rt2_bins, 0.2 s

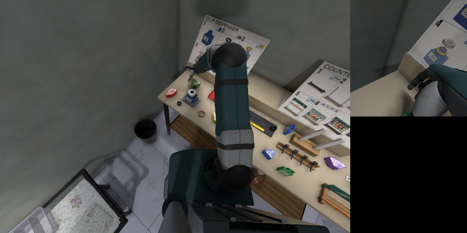R 732 91 75, 3 28 -96, 96 -28 -5, 44, tips 15 6 124, 15 88 125, 6 43 74. Base. Head 2 62. Camera 4 176 804, 47 2 -88, 4 -100 0

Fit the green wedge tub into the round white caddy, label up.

0 145 114 128 95 129 169 137 128 128 128 128 128 128 128 128 128 128 128 128 128 128
